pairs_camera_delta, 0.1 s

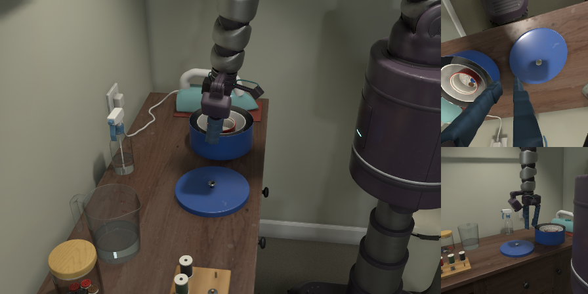R -22 -25 1239, -15 79 60, -19 57 -80, 32. Camera 778, 0 -84 -55

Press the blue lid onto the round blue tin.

position x=-1 y=+33 z=-36 rotation rx=-1.6 ry=+2.5 rz=-3.7
